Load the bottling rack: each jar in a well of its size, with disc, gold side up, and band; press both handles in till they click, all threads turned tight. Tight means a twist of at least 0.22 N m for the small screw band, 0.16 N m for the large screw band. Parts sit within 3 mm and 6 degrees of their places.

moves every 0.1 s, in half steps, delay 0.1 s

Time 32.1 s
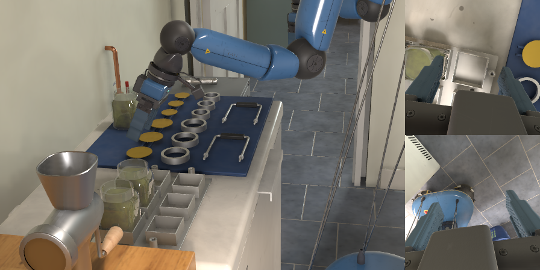C524 R579658781500600500561500580094e624608716 L459641569457590497517512598083e556611596

L483496617506504498500
L483496617506504498500
L483496617506502500500
L483496617506502500500
L483496617506504498500
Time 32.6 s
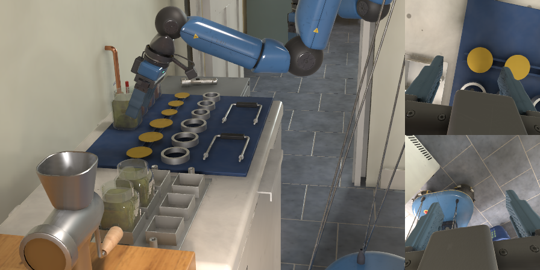C524 R579658781500600500561500580094e624608716 L455640602458591502519507598083e556611602

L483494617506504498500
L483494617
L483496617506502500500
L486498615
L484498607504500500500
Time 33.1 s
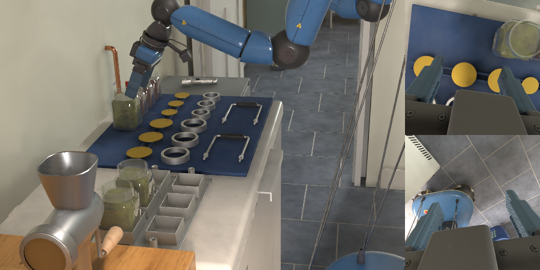C524 R578658781500600500561500580094e624608716 L450639635459591506521503598083e549609611

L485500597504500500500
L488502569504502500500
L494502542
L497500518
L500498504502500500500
